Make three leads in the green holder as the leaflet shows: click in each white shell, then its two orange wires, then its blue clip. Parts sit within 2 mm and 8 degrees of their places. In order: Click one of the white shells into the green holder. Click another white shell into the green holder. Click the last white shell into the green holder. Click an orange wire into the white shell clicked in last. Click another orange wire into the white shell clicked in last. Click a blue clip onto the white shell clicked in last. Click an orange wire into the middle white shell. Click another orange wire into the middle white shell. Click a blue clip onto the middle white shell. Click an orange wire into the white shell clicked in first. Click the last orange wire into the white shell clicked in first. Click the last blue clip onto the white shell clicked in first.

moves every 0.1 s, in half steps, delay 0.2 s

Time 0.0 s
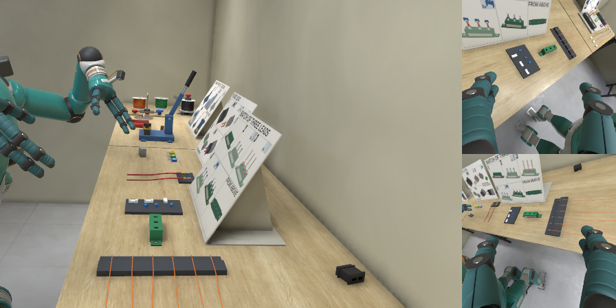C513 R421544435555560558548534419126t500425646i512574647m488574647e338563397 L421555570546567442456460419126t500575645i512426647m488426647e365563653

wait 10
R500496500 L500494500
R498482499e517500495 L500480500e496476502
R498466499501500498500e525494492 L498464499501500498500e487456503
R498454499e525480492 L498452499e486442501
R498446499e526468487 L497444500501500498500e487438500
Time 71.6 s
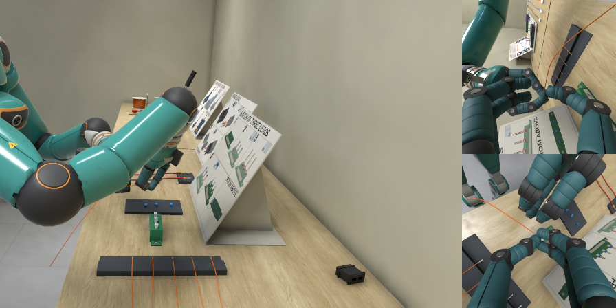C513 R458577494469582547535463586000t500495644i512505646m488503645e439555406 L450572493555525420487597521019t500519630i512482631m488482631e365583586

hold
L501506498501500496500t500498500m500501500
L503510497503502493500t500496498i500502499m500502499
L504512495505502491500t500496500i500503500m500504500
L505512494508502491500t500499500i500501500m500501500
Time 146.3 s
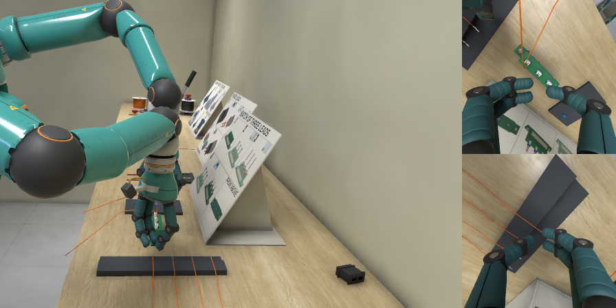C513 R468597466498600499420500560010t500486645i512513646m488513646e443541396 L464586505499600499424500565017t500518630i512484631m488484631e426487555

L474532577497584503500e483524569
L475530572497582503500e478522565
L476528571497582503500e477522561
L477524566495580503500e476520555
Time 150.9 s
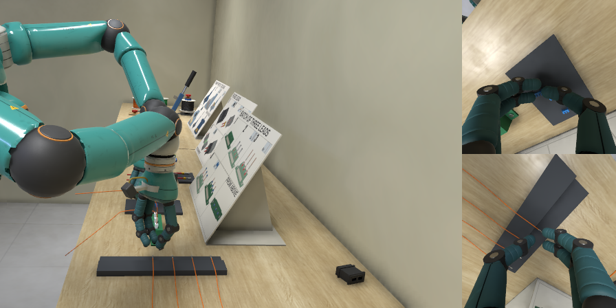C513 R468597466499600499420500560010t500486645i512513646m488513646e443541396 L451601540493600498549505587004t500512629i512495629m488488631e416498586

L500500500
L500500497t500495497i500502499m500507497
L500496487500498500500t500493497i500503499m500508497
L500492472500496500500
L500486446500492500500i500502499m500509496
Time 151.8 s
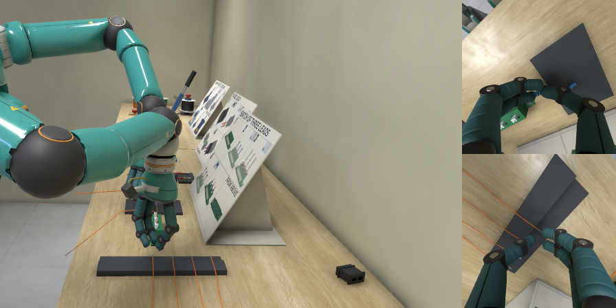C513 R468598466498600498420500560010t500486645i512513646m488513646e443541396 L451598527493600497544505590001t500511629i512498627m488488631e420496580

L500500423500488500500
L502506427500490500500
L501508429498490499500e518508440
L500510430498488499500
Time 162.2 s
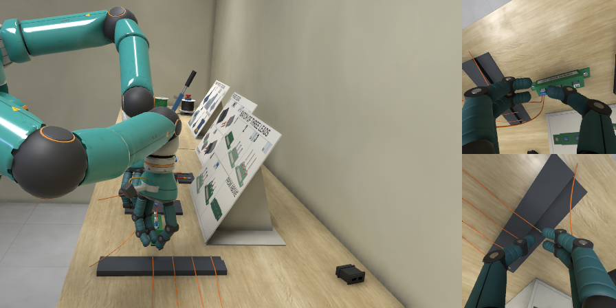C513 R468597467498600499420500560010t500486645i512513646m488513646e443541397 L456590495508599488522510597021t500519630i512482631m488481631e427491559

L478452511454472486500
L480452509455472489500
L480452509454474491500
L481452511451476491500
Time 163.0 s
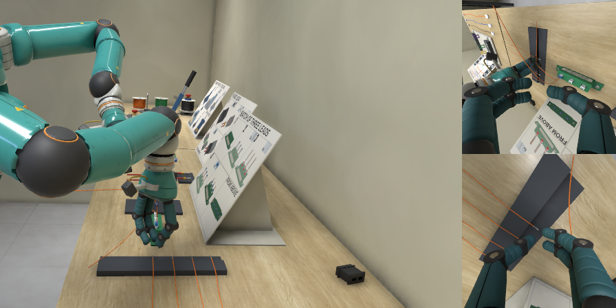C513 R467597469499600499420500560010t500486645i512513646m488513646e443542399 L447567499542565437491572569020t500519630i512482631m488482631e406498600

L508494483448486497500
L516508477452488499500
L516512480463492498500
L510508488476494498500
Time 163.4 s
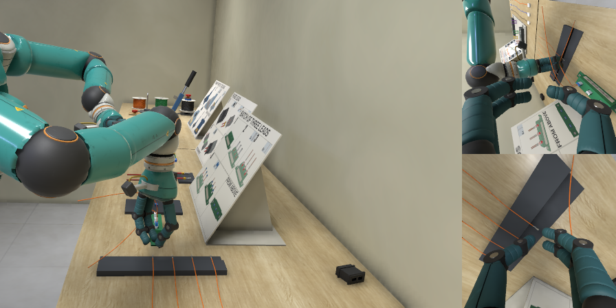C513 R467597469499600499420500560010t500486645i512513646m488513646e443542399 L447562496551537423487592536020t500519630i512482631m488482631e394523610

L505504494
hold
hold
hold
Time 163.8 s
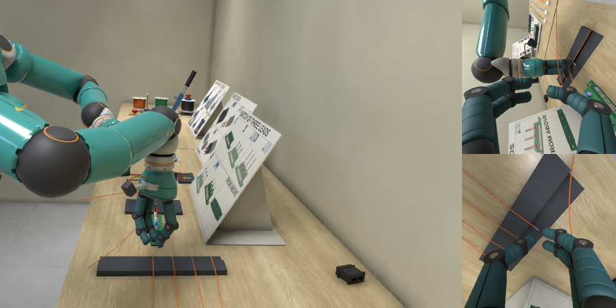C513 R467597469499600499420500560010t500486645i512513646m488513646e443542399 L449563494554525420486597521020t500519630i512482631m488482631e389540609

R500508500501500498500
R500516500
R500524497501500498500
R501526498503500497500
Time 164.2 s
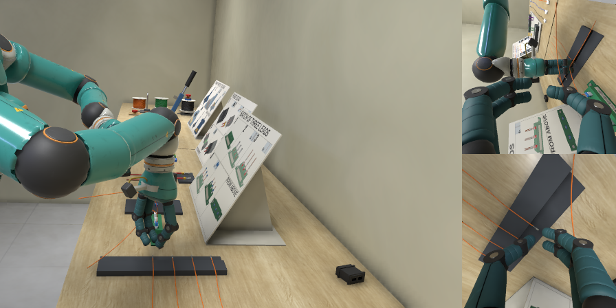C513 R467599469499600499420500560010t500486645i512513646m488513646e443542398 L450563494555525420486597521020t500519630i512482631m488482631e389541609

R501524498
R501518498
R500512500
R500508500
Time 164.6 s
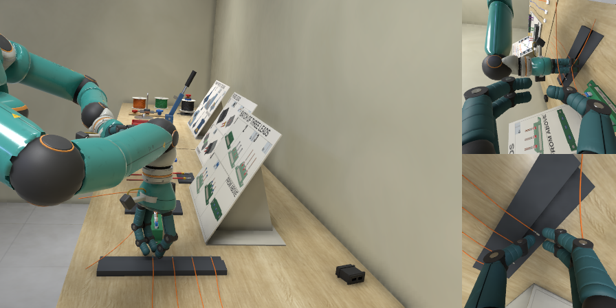C513 R468604468500600500420500560010t500486645i512513646m488513646e442544398 L450563494555525420486597521020t500519630i512482631m488482631e389541609

R500504500
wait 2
Rt500504500i500496500m500496500
hold
Rt500504500i500496500m500496500
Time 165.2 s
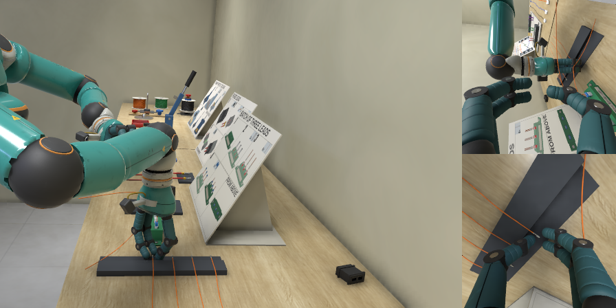C513 R468605468500600500420500560010t500486645i512513646m488513646e442545398 L450563494555525420486597521020t500519630i512482631m488482631e389541609

Rt500504500i500496500m500496500
Rt500504500i500496500m500496500
Rt500504500i500496500m500496500
R500498500t500504500i500496500m500495500
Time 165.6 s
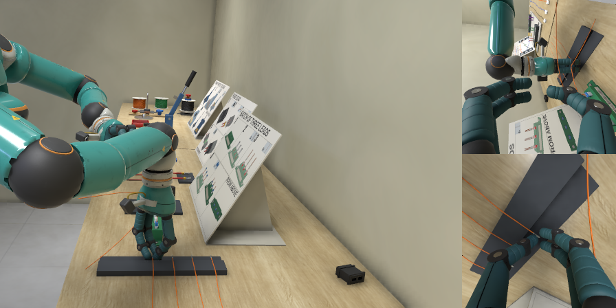C513 R468605468500600500420500560000t500491645i512508646m488508646e442545398 L450563494555525420486597521020t500519630i512482631m488482631e389541609

R500492500t500501500i500499500m500499500
R499480502502502501500t500503499i500498499m500499499
R499468504502506501500t500506497i500495498m500497498
R496456512506516505500t500508496i500494497m500495497
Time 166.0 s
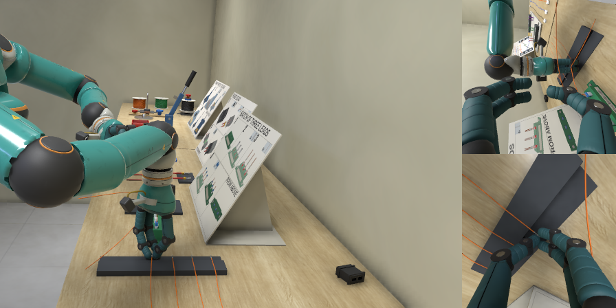C513 R467604468500600500420500561000t500493646i512506647m488505647e442545398 L450563494555525420486597521020t500519630i512482631m488482631e389541609

R491446524513532513500t500507496
R486440533519548518500t500507497i500493497m500495498
R486436540521556522500
R483438543520560526500
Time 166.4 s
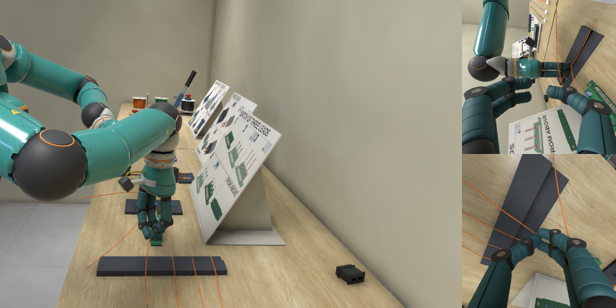C513 R466593472495600507433491573000t500495644i512505646m488504645e443543398 L450563494555525420486597521020t500519630i512482631m488482631e389541609

R483440543517560529500
R483446543516560534500
R485452544515558535500
R483458543513556538500
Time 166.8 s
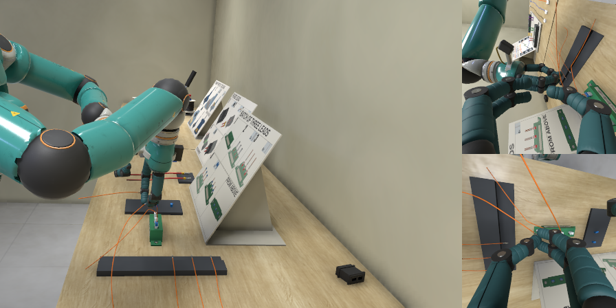C513 R462580482483595525475471592000t500495645i512505646m488503645e443543400 L450563494555525420486597521020t500519630i512482631m488482631e389541609

R484460541511552540500
R488468534509544533500
R492480522505528522500
R496488512503516513500
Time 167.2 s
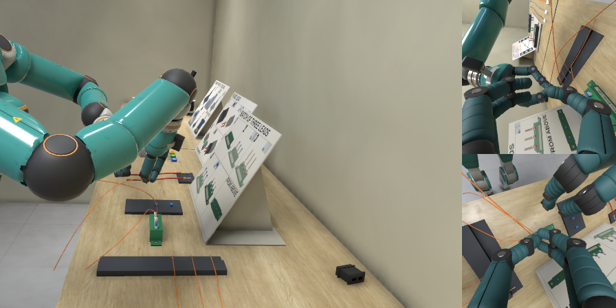C513 R459571490472587541518463591000t500495645i512505646m488503645e444545403 L450563494555525420486597521020t500519630i512482631m488482631e389541609

hold
R500500500502500501500
hold
R500500500500500500500
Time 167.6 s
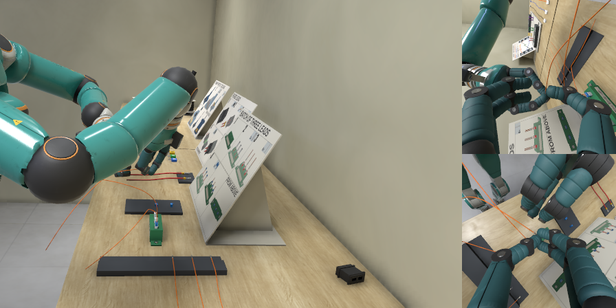C513 R457568494469583547535464587000t500495645i512505646m488503645e444546404 L450563494555525420486597521020t500519630i512482631m488482631e389541609

hold
hold
hold
hold
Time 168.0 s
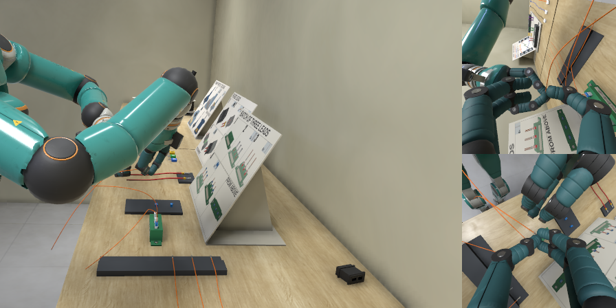C513 R457568494469583547535464587000t500495645i512505646m488503645e443546404 L450563494555525420486597521020t500519630i512482631m488482631e389541609

hold
hold
hold
hold
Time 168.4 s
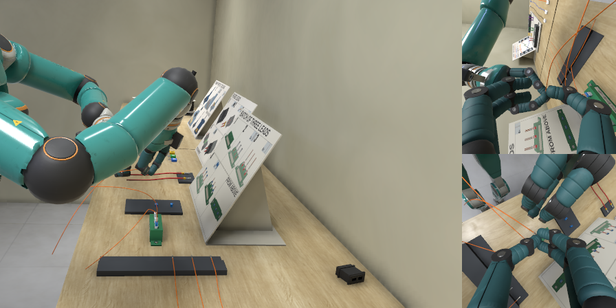C513 R457568494469583547534464587000t500495645i512505646m488503645e443546404 L450563494555525420486597521020t500519630i512482631m488482631e389541609

hold
L501506498500500497500t500498500i500502500m500502500
L501512496502500494500t500499499i500501499m500501499
L502516494503502493500t500496498i500503499m500503499
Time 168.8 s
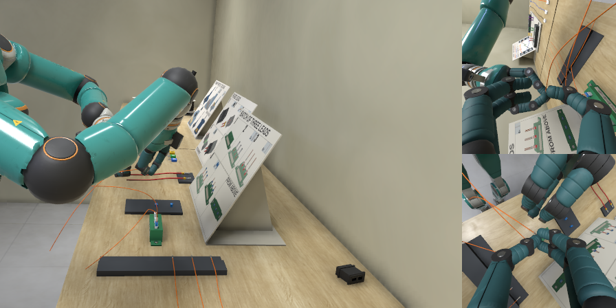C513 R457568494469583547534464587000t500495645i512505646m488503645e443546404 L450563494555525420487597521020t500519630i512482631m488482631e389541609

L503516493505502491500t500500499i500501500m500501500
L506512489t500497499i500502499m500502499
L507508488t500498501i500502501m500502501
L507504488t500499500i500501500m500501500
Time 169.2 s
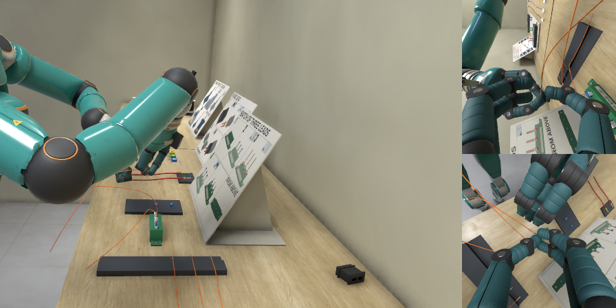C513 R457568494469583547534464587000t500495645i512505646m488503645e443546404 L450566492555524420492597524016t500517628i512484630m488484630e389544607

L506502492t500497499i500504499m500504499
Lt500499500i500501500m500501500
Lt500497499i500503499m500503499
Lt500500501i500500501m500500501
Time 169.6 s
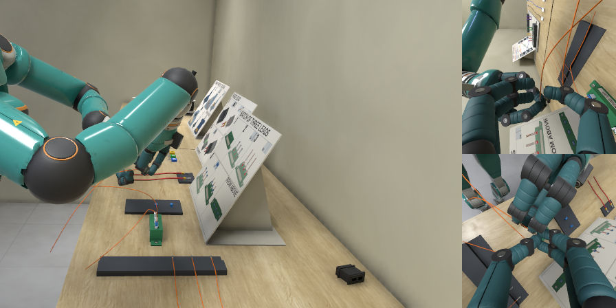C513 R457568494469583547534464587000t500495645i512505646m488503645e443546404 L452567490555524420492597524011t500515628i512487630m488487630e391546605

Lt500501501i500499501
Lt500498501i500503501m500503501
Lt500496500i500505500m500505500
Lt500495500i500505500m500505500
Lt500496500i500505500m500505500
Lt500496500i500505500m500505500
hold
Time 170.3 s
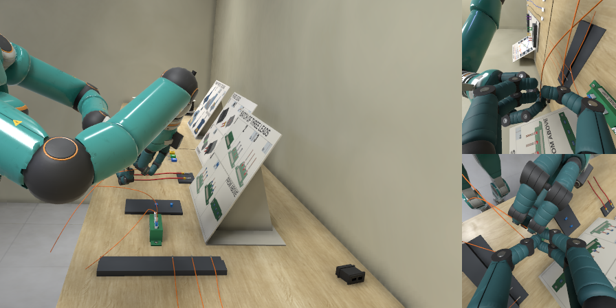C513 R457568494469583547534464587000t500495645i512505646m488503645e443546404 L452567490555524420492597524004t500511629i512490631m488490631e391546605

Lt500501500i500501500m500501500
Lt500498499i500502499m500502499
Lt500497498i500503498m500502498
hold
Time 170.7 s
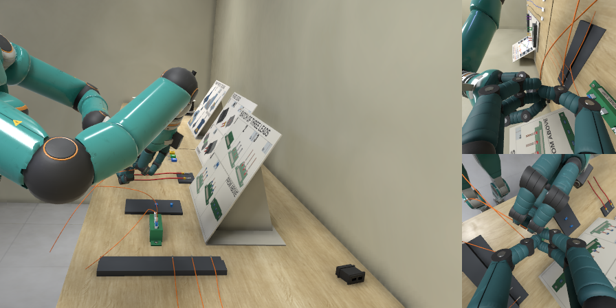C513 R457568494469583547534464587000t500495645i512505646m488503645e443546404 L452567490555524420492597524000t500508629i512495631m488495631e391546605

Lm500502499
hold
Lt500496497i500503498m500503498
Li500504498
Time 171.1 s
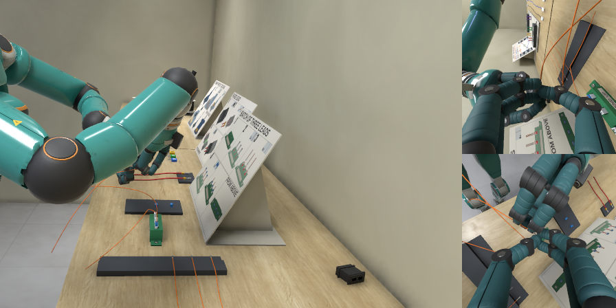C513 R457568494469583547534464587000t500496645i512505646m488503645e443546404 L452567490555524420492597524000t500508629i512495630m488495630e391546605

Rt500505497i500492496 Lt500495497m500504498
hold
hold
hold
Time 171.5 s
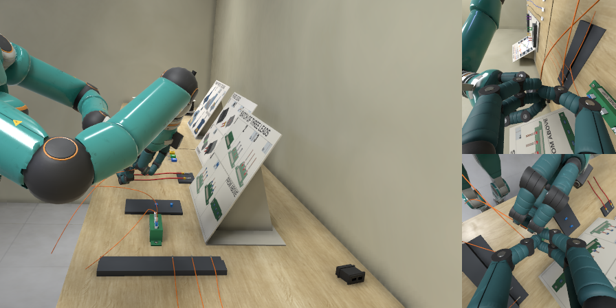C513 R457568494469583547534464587000t500495645i512505646m488503645e443546404 L452567490555524420492597524000t500508629i512495630m488495630e391546605

Rt500506498i500494498 L499500502
Rt500503499i500497499m500498499
Rt500499500i500501500m500501500
Rt500498500i500501500m500502500 L500500500
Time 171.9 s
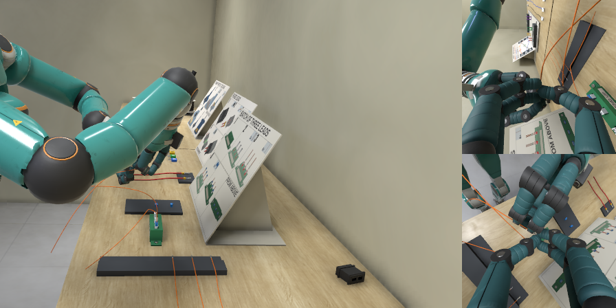C513 R457568494469583547534464587000t500495644i512505646m488503645e443546404 L452567490555524420492597524000t500508629i512495631m488496631e391546605

Rt500497500i500502500m500503500
Rt500496500i500503500m500504500
Rt500493500i500506499m500507500
Ri500507500m500507501
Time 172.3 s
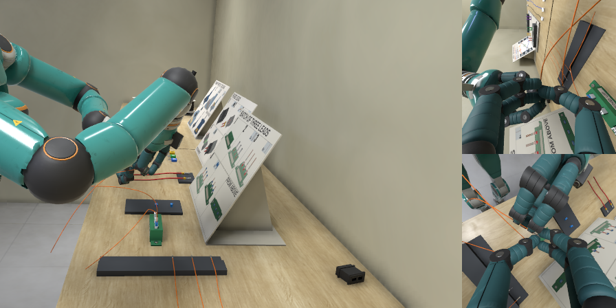C513 R457568494469583547534464587000t500493645i512507646m488504645e443546404 L452567490555524420492597524000t500508629i512495631m488496631e391546605

Ri500505500
Rt500498501i500502501
hold
R503498500m500501500
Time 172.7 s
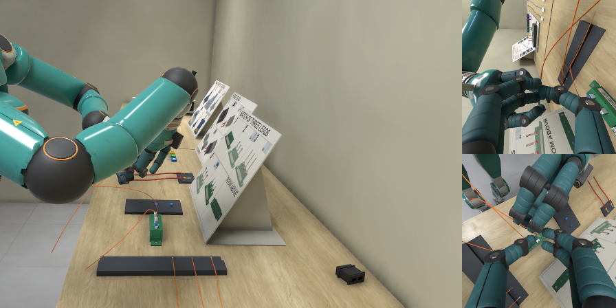C513 R457568494469583547534464587009t500486645i512513646m488512646e443546404 L452567490555524420492597524000t500508629i512495631m488496631e391546605

R506494499
R511488496501498498500
R517484488501496496500
R521486471499488486500
R520490450500478474500
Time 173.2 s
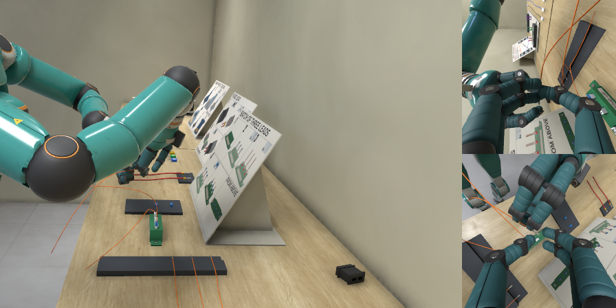C513 R459567493469583547534464587010t500486646i512513647m488513646e444545404 L452567490555524420492597524000t500508629i512495631m488496631e391546605

R507510441501468464500e486488447 L503504503496498505500
R488540444498462458500 L506508505488496511500
R470568458496460458500 L513516513476492527500
R456586469494458459500 L522526523462488544500
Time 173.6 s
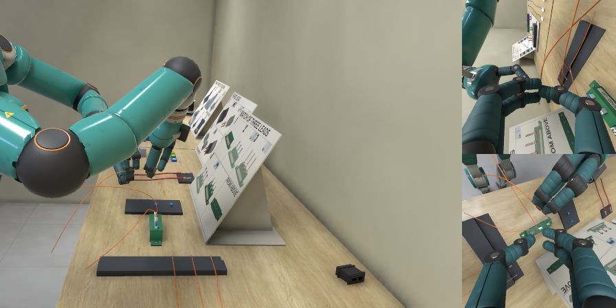C513 R463566484477587543513459590010t500486646i512513647m488513646e443542397 L452568491555524420491597523000t500508629i512495631m488496631e391547605

R454590486491458460500 L529534528454486553500
R463580504489456460500 L530536530451486558500
R475566524487456462500 L529536528448486558500
R486556540486456463500 L529538528448488558500
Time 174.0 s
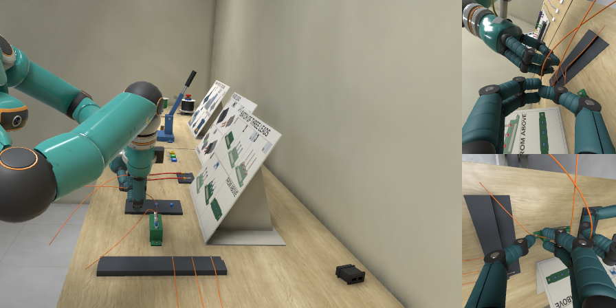C513 R456581477491593537477462590010t500486646i512513647m488513646e436548387 L456572494555521419467594501000t500508629i512495631m488496631e385553605

R492550548484458466500 L524538525449490559500
R494546549482458468500 L519536518449492559500
R494538539485466475500 L511538509451492558500
R495524525490478484500 L505536504453494558500
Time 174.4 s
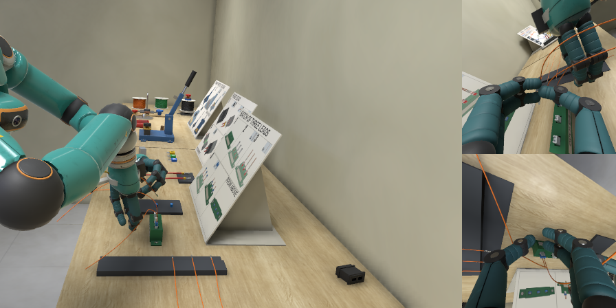C513 R451595483507596528440481578010t500486646i512513647m488513646e437552395 L462579500555513418432565465000t500508629i512495631m488496631e383557604

R498512512495490491500 L500530500462496547500e505508491
R499504504 L500520500475498531500
L498512499486498517500
hold
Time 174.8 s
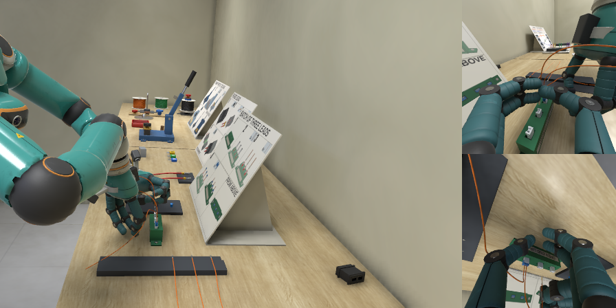C513 R450602490518596522423500564010t500486646i512513647m488513646e439553402 L464587502555506417417510445000t500508629i512495631m488496631e385558602

L500502500499500502500
hold
hold
hold
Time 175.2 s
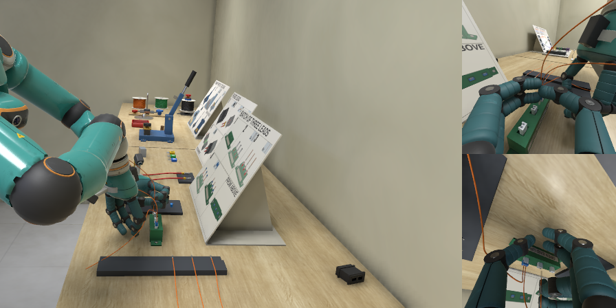C513 R450602490518596522423500564010t500486646i512513647m488513646e440553403 L464589502556505417417500444000t500508629i512495631m488496631e385559602

L506500502500500497500
R500500500500498500500 L510502503498500493500
L507504503498502493500
L503506503498502493500
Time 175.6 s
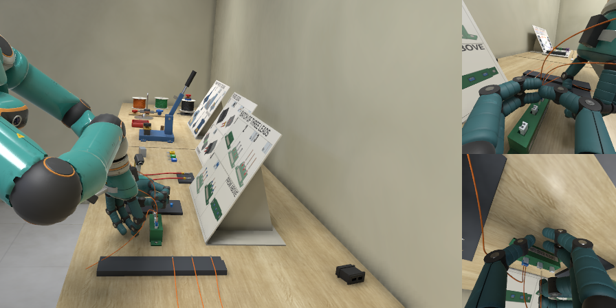C513 R450602490518596522423500564010t500486646i512513647m488513646e439553403 L464589502555504417417500445000t500508629i512495631m488496631e386558602

L502504501
hold
L500500500
hold
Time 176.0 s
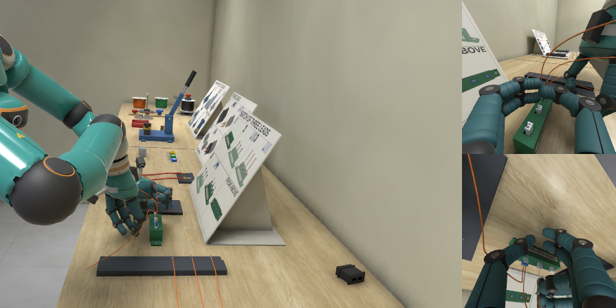C513 R450602490518596522422500563010t500486646i512513647m488513646e440553402 L465590503555500416416503445000t500508629i512495631m488496631e387559601

hold
hold
L500502500
L500504500
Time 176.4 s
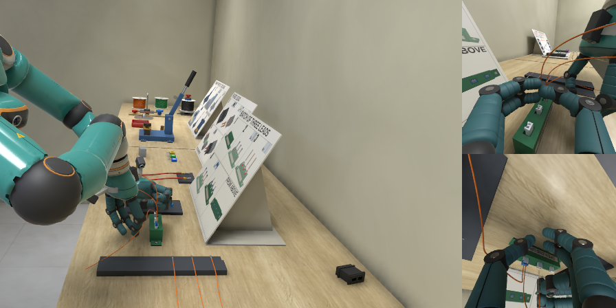C513 R450602490518596522422500563010t500486646i512513647m488513646e440553402 L465590503555500416416503445000t500508629i512495631m488496631e387559601

L500506500499498502500
L501506498
L501506498
L500506500
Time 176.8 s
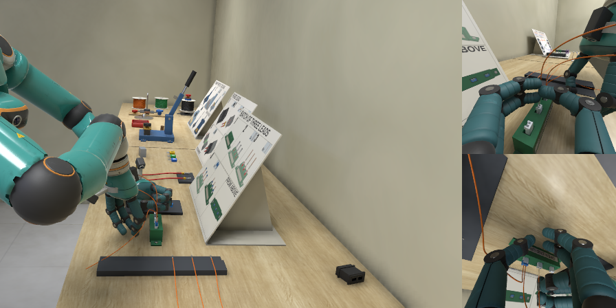C513 R450602490518596522422500563010t500486646i512513647m488513646e440553402 L466591503555500417417503445000t500508629i512495631m488496631e386560600

L500506500
L500506500
hold
hold
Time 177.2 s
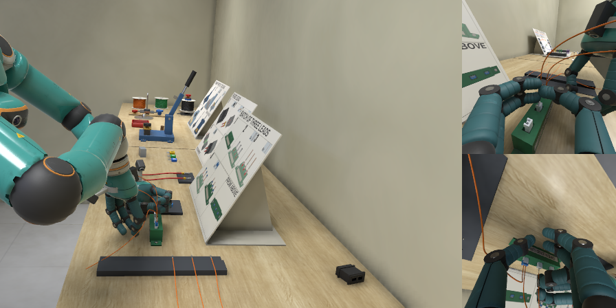C513 R450602490518596522422500563010t500486646i512513647m488513646e440553402 L466592503556500417417502444000t500508629i512495631m488496630e386560600

hold
hold
L500506500t500494496i500505497m500505497
L500510500i500506497
